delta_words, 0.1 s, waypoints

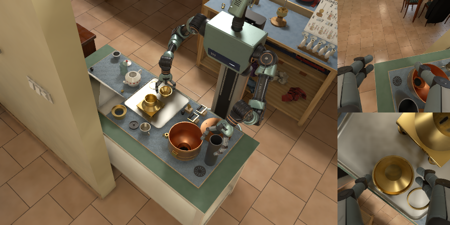R 34 1608 1420, 1 99 -17, -100 0 -8, 97, tips 0 -58 146, 12 57 147, -12 56 147. L 248 1279 780, -58 70 -41, -58 0 81, 89, tips 0 54 146, 12 -52 147, -12 -52 147. Base. Camera 1664, 3 80 61, 100 -4 0

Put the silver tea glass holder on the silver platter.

R left 10 up 30 tipaway 0 close 1t500501500i500501500m500500500 L left 1 away 1 tipaway 0 close 1t500500500i500500501m500500501 B500500500
